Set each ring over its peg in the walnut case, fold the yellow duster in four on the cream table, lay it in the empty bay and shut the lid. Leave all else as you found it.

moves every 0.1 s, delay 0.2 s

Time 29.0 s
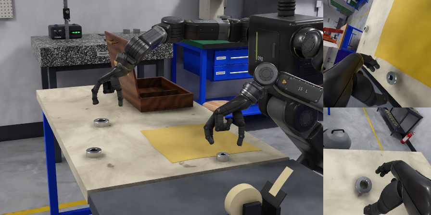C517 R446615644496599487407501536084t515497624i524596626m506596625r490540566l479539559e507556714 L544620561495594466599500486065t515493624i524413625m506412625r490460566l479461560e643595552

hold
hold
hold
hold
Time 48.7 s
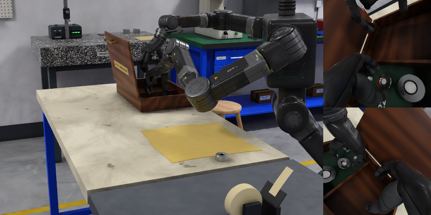C517 R487602742502600497423500437066t515506624i524587625m506587625r490540566l478539560e569554800 L491619709500600500586500449054t515488624i524419626m506419626r490458558l478459553e531600625

L512475456501495500500r500500502l500500502
L511480462500496500500t500499500r500500502
L509485471
L505491484499498499500l501500501
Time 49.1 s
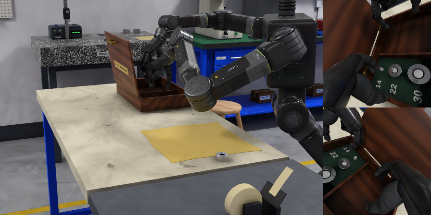C517 R487602741503600497423500437066t515506624i524587625m506587625r490540566l478539560e569554800 L495609695499600500589501454056t515489624i523418626m506418626r490460565l478460557e530598615

L503496493
hold
Ll500501501
hold
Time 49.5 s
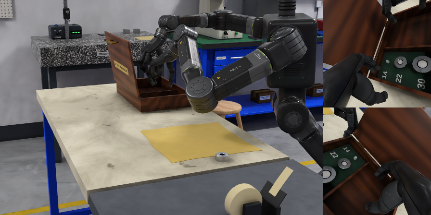C517 R487602742502600497423500437066t515506624i524587625m506587625r490540566l478539560e569554800 L497605688500600500590500456055t515488624i523418626m506418626r490460566l479460559e531597610

B498502502
B493508510
B485516521
B476524532
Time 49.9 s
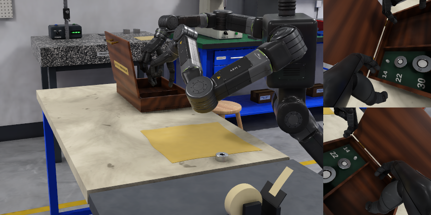C517 R486602741503600497423500436066t515506624i524587625m506587625r490540566l478539560e569554800 L497605687500600500590500456055t515488624i523418626m506418626r490460566l478461560e531597610

B468532541
B461538550
B456543557
B452546562
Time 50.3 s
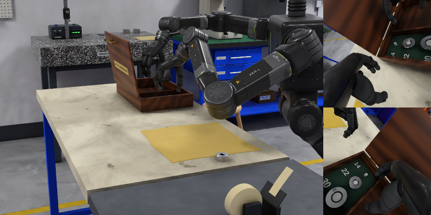C517 R490602716503600497430500429066t515506624i524587625m506587625r490540566l478539560e567554786 L506605664500600500594500466055t515488624i523418626m506418626r490460566l478461560e545597592

B449548565
B449547565
B451546563
B453544561
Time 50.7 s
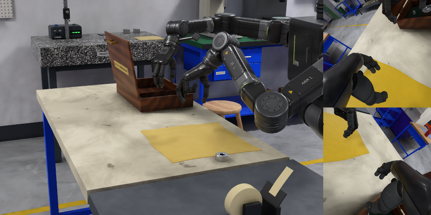C517 R504602672503600498443500418066t515506624i524587625m506587625r490540566l478539560e566554756 L528605623500600500598500483055t515488624i523418626m506418626r490460566l478461560e578597562

B458541555
B464535547
B472528537
B479521528
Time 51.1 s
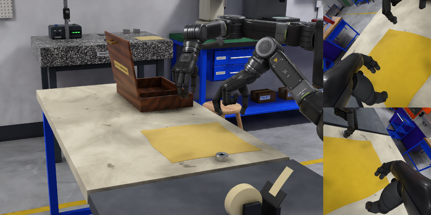C517 R523602634503600499458500409066t515506624i524587625m506587625r490540566l478539560e571554726 L556605590500600500600500499055t515488624i523418626m506418626r490460566l478461560e615597537

B488512516
hold
hold
hold
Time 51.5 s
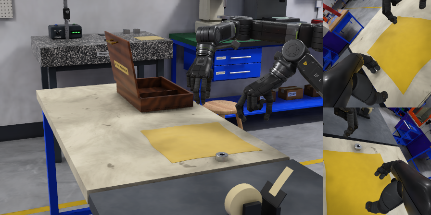C517 R533602619503600499464500407066t515506624i524587625m506587625r490540566l478539560e575554712 L569605578500600500600500506055t515488624i523418626m506418626r490460566l478461560e635597527

hold
hold
hold
hold
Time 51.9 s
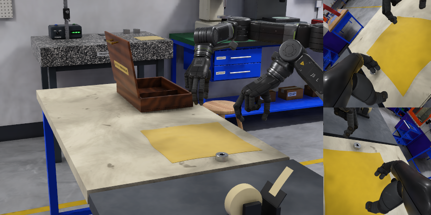C517 R532602620504600499464500407066t515506624i524587625m506587625r490540566l478539560e575554712 L567605579500600500600500506055t515488624i523418626m506418626r490460566l478461560e635597527

hold
hold
hold
hold
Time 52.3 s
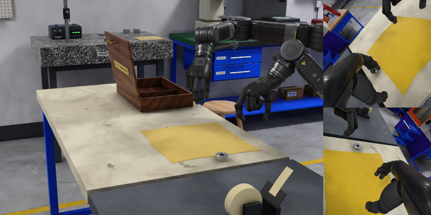C517 R532602620504600499464500407066t515506624i524587625m506587625r490540566l478539560e575554712 L568605578500600500600500506055t515488624i523418626m506418626r490460566l478461560e635597527

R500501487502504501500 L509497484500499500500t500498500i500501500m500502500
R497504474504508502500 L516496469500498500500t500497500
R496507458507512503500 L522495453500496500500t500490499i500504499m500505499r500499498l501499499
R495509450508514503500 L525494448501496500500t500499500i500501500m500502500r501500500l501500500
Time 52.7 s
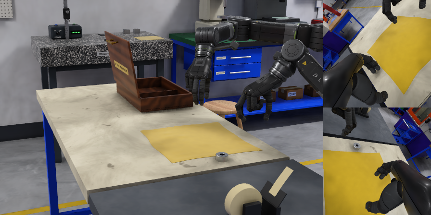C517 R532603618503600500461501408066t515506624i524587625m506587625r490540566l478539560e574554711 L569605576500600500600500507054t515487624i523418626m506419626r490460566l478461560e636597526

R498511446506516504500 L526494447500496500500i500501500
R501512446504517504500e491491443 L526493447500496500500m500499500r500500501
R506513448503518505500 L526493448500495500500
R509512449502518505500 L526493448500495500500
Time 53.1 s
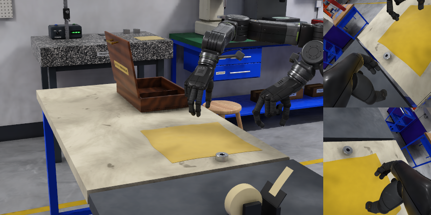C517 R530607599500600508445507417066t515506624i524587625m506587625r490540566l478539560e569551693 L578603556500600500599500512049t515485624i523420626m506421626r491460566l479461560e649597515

R515512450502518506500 L525493449500496500500
R519512451502518506500 L525494449500496500500
R523513453502518507500 L523494453500496500500
R523515456501517506500e514504441 L520495460
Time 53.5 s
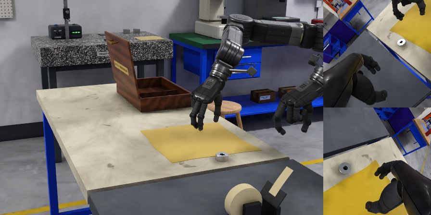C517 R534612580497599512427506432066t515506624i524587625m506587625r490540566l478539560e568550671 L588601536500600500598500518050t515486624i523420626m506421625r490460566l479461560e666594505

R520516465501513505500e514508450 L512496476499498500500
R514515476501509504500e513508463 L505497491e509494496
R508511488500505502500
hold
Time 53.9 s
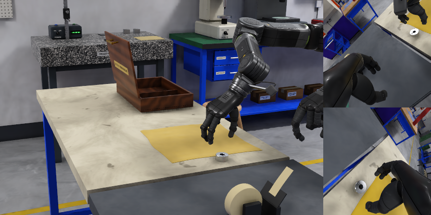C517 R542618564492599515414501449066t515506624i524587625m506587625r490540566l478539560e573551649 L594600523499600500598501521050t515486624i523420626m506421625r490460566l479461560e680590499

hold
R502499502500500500500
R501499501
hold
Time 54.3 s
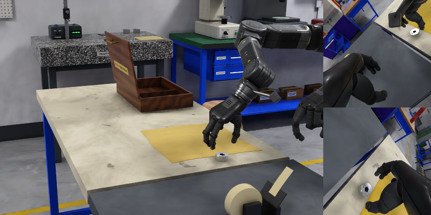C517 R543620562492598515413500451066t515506624i524587625m506587625r490540566l478539560e574553644 L594600523500600500598500522050t515486624i523420626m506421625r490460566l479461560e680590499

hold
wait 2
R500499503 L500498502
L500498503
hold
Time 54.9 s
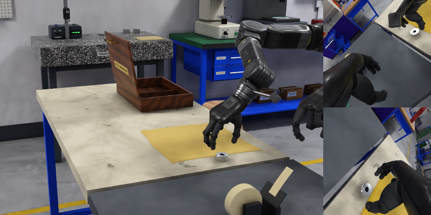C517 R543620562492598515413500451066t515506624i524587625m506587625r490540566l478539560e574553644 L594600523500600500598500522050t515486624i523420626m506421625r490460566l479461560e680590499

L500499502
hold
hold
R501506501t500505500i500495500m500495500
R501514501
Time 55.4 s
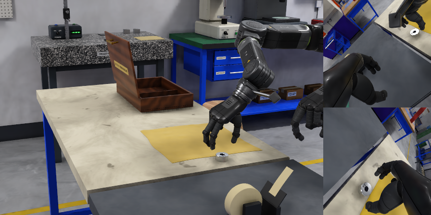C517 R542620562492598515413500451066t515506624i524587625m506587625r490540566l478539560e574553645 L594599523500600500598500522050t515486624i523420626m506421625r490460566l479461560e680590499

R501519501t500505500i500495500m500495500
R501517501t500504500i500495500m500495500
R501516501t500504500i500495500m500495500
R501514502t500504500i500495500m500496500
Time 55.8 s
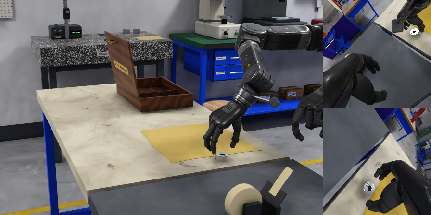C517 R543625562492598516413500451057t515510624i524583625m506583625r490540566l478539560e574556644 L594600523500600500598500522050t515486624i523420626m506421625r490460566l479461560e680590499

R500509502t500504500i500495500m500496500
Rt500504500i500495500m500496500
R500499501t500504500i500495500m500496500
Rt500504500i500495500m500496500
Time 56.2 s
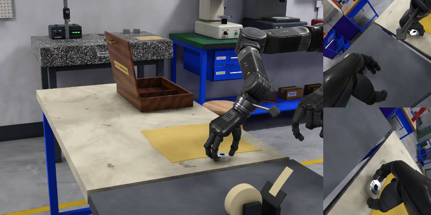C517 R543630562492598516413500451047t515515624i524577625m506577625r490540566l478539560e575560644 L594600523500600500598500522050t515486624i523420626m506421625r490460566l479461560e680590499

Rt500504500i500495500m500496500
Rt500504500i500499500m500496500
Rt500504500i500501500m500496501
Rt500505500m500496501
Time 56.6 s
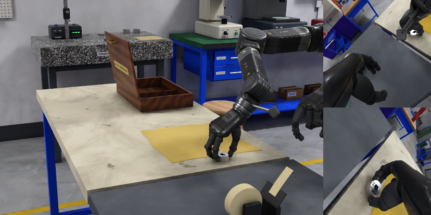C517 R543630562492598515413500451037t515520624i524571626m506572625r490540566l478539560e575560643 L594600523500600500598500522050t515486624i523420626m506421625r490460566l479461560e680590499

Rt500499500m500495500
Rt500509498i499494499m500496498r500500499l501501499
Rt501519495i499490498m500492496r500500497l501500497
R501492502500499500500t502527492i499487497m500490495l501500497
R500479504500498500500t502522494i499490497m500491496r500500497l501500497
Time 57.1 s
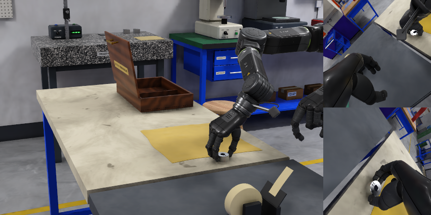C517 R543630562492598515413500451033t515521625i524571625m506568626r490540566l479539559e575560643 L594600523500600500598500522050t515486624i523420626m506421625r490460566l479461560e680590499

R499468510500494500500t502520495i498490498m500490497r500500497l501500497e494479516
R499464517501488500500e491476527
R500462524500483500500t502522493i498489497m500489496r500500497l500500498e489475537
R500459529499481500500t502525492i498487496m500487495r500501497l500500498e490474545
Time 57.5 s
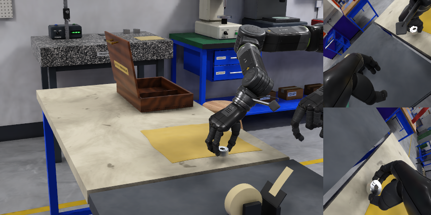C517 R543625563491598515414500449030t515524624i524569625m506568625r490540562l479539556e573556646 L594600523500600500598500522050t515486624i523420626m506421625r490460566l479461560e680590499

R499459529499483500500t502528491i498485496m500486495
R499465525499486500500r500501498l500501498
R500477516500490500500r500501498
R500488508
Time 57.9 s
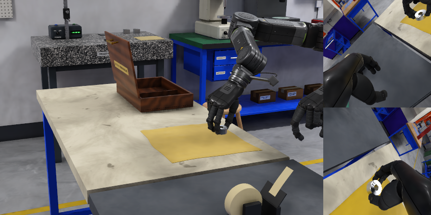C517 R542610573487598513428500431029t516524624i524569625m506568625r490540559l479539553e570546662 L594599523499600500598501522050t515486624i523420626m506421625r490460566l479461560e680589499

hold
Rr499501499l500501499
hold
hold
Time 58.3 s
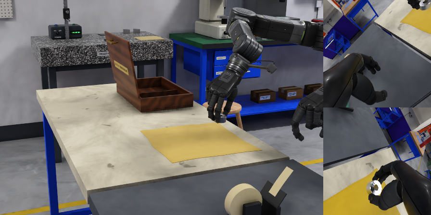C517 R542605577486598512434500425029t516524624i524569625m506568625r490541557l479540552e569544668 L594600523500600500598500522050t515486624i523420626m506421625r490460566l479461560e680589499

R501498502 B504494500
B512482500
B520469499
L494499505500500499500 B527459499
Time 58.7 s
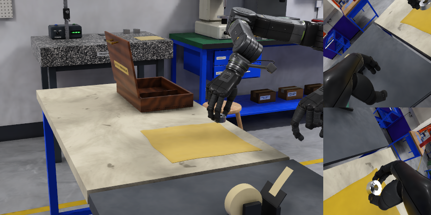C517 R541604577486598512434500425029t516524624i524569625m506568625r490542556l478541551e568544669 L593599524499600500598501522050t515486624i523420626m506421625r490460566l479461560e679589499

L495499504 B532452498
B534449499
B534448499
B532452499
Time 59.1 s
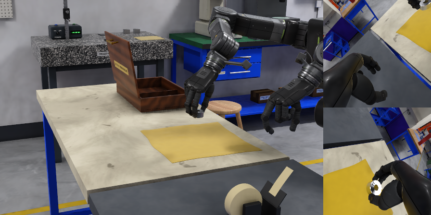C517 R523605591487598511434500425029t515524624i524569625m506568625r490542556l478541551e553544680 L574599537500600500598500521050t515486624i523420626m506421625r490460566l479461560e663590510

R502497500500500500500 B527460499
B520470499
B513481499
hold
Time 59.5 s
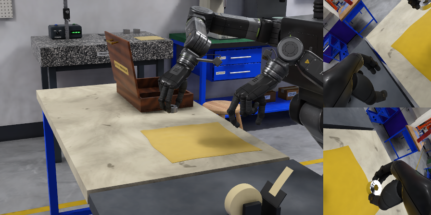C517 R504605604487598512434500425029t515524624i524569625m506568625r490542556l478541551e534544693 L556599550500600500598500521050t515486624i523420626m506421625r490460566l479461560e644589523

L504499498
hold
hold
hold
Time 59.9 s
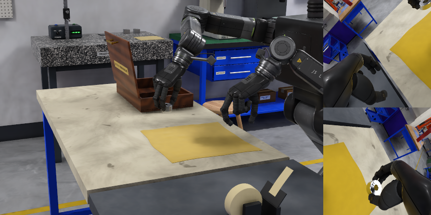C517 R502604605487598512434500425029t516524624i524569625m506568625r490542556l478541551e529543697 L553599551500600500598500521050t515486624i523420626m506421625r490460566l479461560e639589526

hold
hold
R502498501
hold
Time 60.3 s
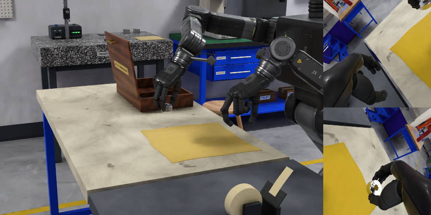C517 R501605605487598512433500425029t515524624i524569625m506568625r490542556l478541551e530544696 L553600551500600500598500521050t515486624i523420626m506421625r490460566l479461560e639590527

hold
hold
R498497517500495498500
R496496533501489496500
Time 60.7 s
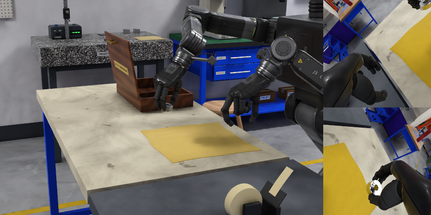C517 R502605605487598512434500425029t516524624i524569625m506568625r490542556l478541551e529544696 L553599551500600500598500521050t515486624i523420626m506421625r490460566l479461560e639589527

R493495549502484494500
R493496555502481493500
R492497558503480493500e505506552
R493497559503480494500e508507550
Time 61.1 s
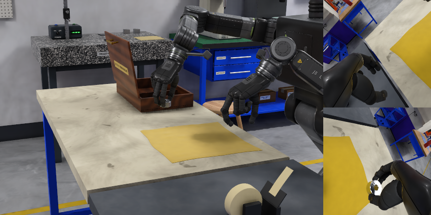C517 R500604617490599512445505416029t516524624i524569625m506568625r490542556l478541551e529544707 L553599551500600500598500521050t515486624i523420626m506421625r490460566l479461560e639589527

R495498558503480495500e511506548
R496500559503479497500
R498502559502478499500
R498502559501478500500
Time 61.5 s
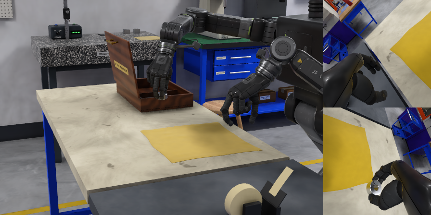C517 R497603640494599513470511405029t516524624i524569625m506568625r490542556l478541551e532547727 L553599551500600500598500521050t515486624i523420626m506421625r490460566l479461560e639589527

R498503560500478501500
R496504560499478502500e520511537
R492505561498478503500e520510533
R488506561497479503500e519508528
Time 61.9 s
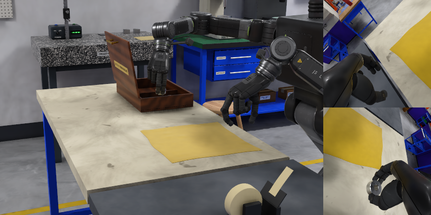C517 R496605662489599512498512401029t516524624i524569625m506568625r490542556l478541551e538552744 L553599552500600500598500521050t515486624i523420626m506421625r490460566l479461560e639590527

R482506560496480502500
R477507559495481501500
R472508557495482500500
R471511554495483500500
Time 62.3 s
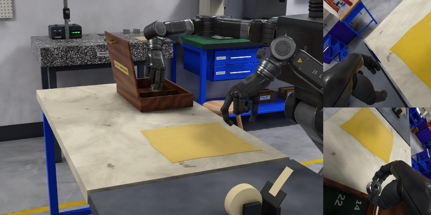C517 R490607684484599504524507403029t516524624i524569625m506568625r490542556l478541551e545556756 L553599552500600500598500521050t515486624i523420626m506421625r490460566l479461560e639589527

R475514544496484500500
R482517531497487500500
R490512517498491501500
R497505506
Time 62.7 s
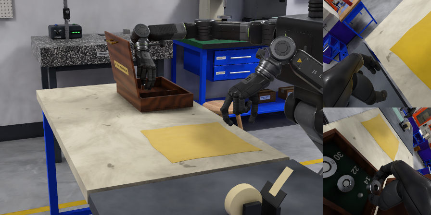C517 R479612703485599493544500410029t516524624i524569625m506568625r490542556l478541551e544560754 L553599552500600500598500521050t515486624i523420626m506421625r490460566l479461560e639589527

hold
R502498499501500500500
hold
hold
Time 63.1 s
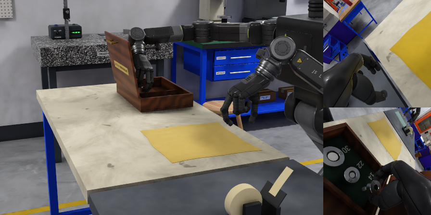C517 R478615706485598491549499413029t516524624i524569625m506568625r490542556l478541551e542562751 L553599552500600500598500521050t515486624i523420626m506421625r490460566l479461560e639589527

R501506498
R501513496
R502518496e498504498
R501515497
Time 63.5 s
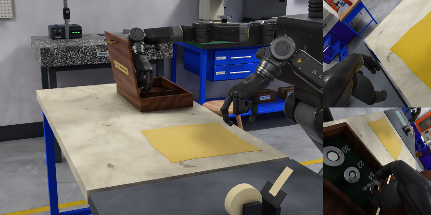C517 R478616705485599491549500413029t516524624i524569625m506568625r490542556l478541551e542562751 L553599552500600500598500521050t515486624i523420626m506421625r490460566l479461560e639589527

R502512499
R501509499
R501509500
R501509500
